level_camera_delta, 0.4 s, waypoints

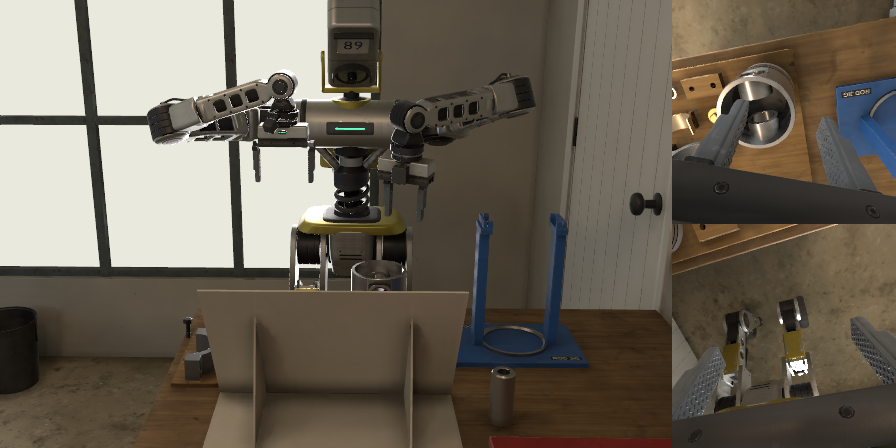R -118 449 1776, 0 100 0, -100 0 6, 110. L 144 492 1633, -2 100 7, 91 4 -42, 60. Base. Camera 737, 0 30 95, 100 0 0

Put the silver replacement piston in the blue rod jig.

R500500500 L480523501500417495500
